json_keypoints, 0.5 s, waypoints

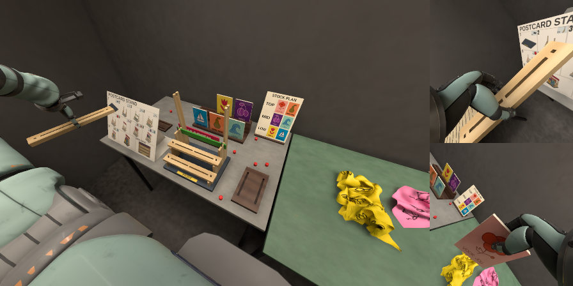R 451 -328 499, 16 5 -99, 95 25 17, 3, tips 13 31 105, 21 46 106, 6 47 106. L 227 768 304, 0 0 -100, -21 -98 0, 42, tips 13 -12 105, 20 -67 105, 5 -66 105. Base. Head 28 44. Camera 88 39 661, 60 34 -73, 47 -88 -2
{"right": {"points": [431.5, -334.0, 617.7, 440.0, -331.3, 497.5, 462.0, -325.4, 501.4], "thumb": [13.2, 30.6, 104.8], "index": [20.6, 45.8, 106.0], "middle": [5.9, 46.7, 105.5]}, "left": {"points": [226.9, 768.2, 423.6, 220.7, 737.9, 303.6, 233.9, 798.2, 303.5], "thumb": [12.8, -12.2, 104.5], "index": [19.6, -66.6, 105.5], "middle": [5.4, -66.5, 105.4]}, "base": [0.0, 0.0, 0.000], "head": [0.489, 0.772]}

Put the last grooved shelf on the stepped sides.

{"right": {"points": [431.2, -336.1, 617.8, 441.2, -332.7, 497.8, 460.2, -327.6, 501.2], "thumb": [13.6, 34.9, 103.7], "index": [20.0, 43.5, 105.2], "middle": [5.7, 44.9, 104.8]}, "left": {"points": [226.9, 766.2, 424.9, 222.2, 743.5, 304.9, 232.2, 789.2, 305.0], "thumb": [13.0, -22.3, 103.5], "index": [19.2, -61.9, 105.1], "middle": [5.3, -61.7, 104.4]}, "base": [-19.0, 33.6, 0.056], "head": [0.487, 0.772]}
